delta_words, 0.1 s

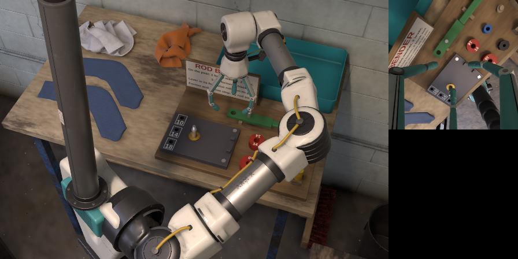R 97 1162 973, 0 100 0, -17 0 -98, 79, tips 0 -46 199, 40 23 200, -40 23 200. Camera 1330, -1 80 60, 100 1 0

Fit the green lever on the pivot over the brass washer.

R right 60 down 4 away 15 cw 1 open 1t500501500i500501500m500500500
